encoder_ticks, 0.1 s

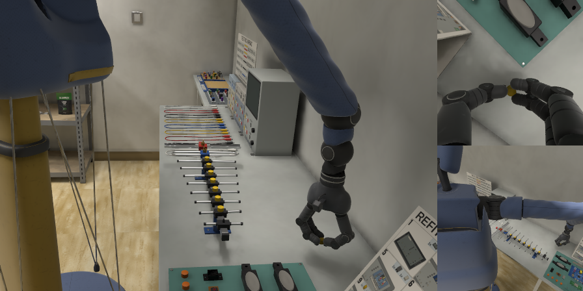R joints 70 106 -118 89 -42 5 -11, 203 -947 69, -1 -2 -100, 7 100 -2, 5, tips 0 -16 158, 15 9 159, -15 14 161. Torso joints 913. Base. Camera -686 -1228 676, 76 54 -37, 60 -80 6
2839,3251,702,3065,1570,2100,1922,5,0,-16,158,15,9,159,-15,14,161,913,0,0,2048

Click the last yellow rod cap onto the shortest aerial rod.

2815,3305,725,3167,1569,2057,1914,0,0,-12,157,15,8,159,-15,9,159,909,0,0,2048
